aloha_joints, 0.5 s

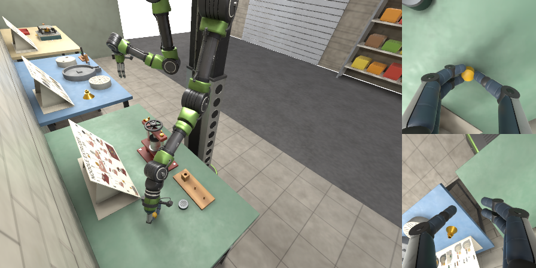R joints 46 -18 130 -38 -97 -115, 222 -461 280, 1 0 -100, 51 86 0, 45, tips 0 -31 145, 12 30 146, -12 30 146. L joints 19 13 52 -25 -29 -143, 531 403 19, 0 0 -100, 79 61 0, 14, tips 0 16 144, 12 -14 146, -12 -15 146. Torso joints 796. Base. Camera 693 789 856, -55 -52 -65, -74 67 9
[0.340, 0.231, 0.903, -0.434, -0.500, -2.504, 0.11, 0.000, 0.016, 0.144, 0.012, -0.014, 0.146, -0.012, -0.015, 0.146, 0.799, -0.318, 2.274, -0.670, -1.699, -2.015, 0.35, 0.000, -0.031, 0.145, 0.012, 0.030, 0.146, -0.012, 0.030, 0.146, 0.796, 0.000, 0.000, 0.000]

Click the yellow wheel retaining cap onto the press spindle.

[0.270, 0.077, 1.303, -0.350, -0.746, -2.589, 0.00, 0.000, -0.002, 0.135, 0.012, 0.002, 0.139, -0.012, 0.001, 0.139, 0.800, -0.319, 2.274, -0.669, -1.698, -2.015, 0.35, 0.000, -0.031, 0.145, 0.012, 0.030, 0.146, -0.012, 0.031, 0.146, 0.796, 0.000, 0.000, 0.000]
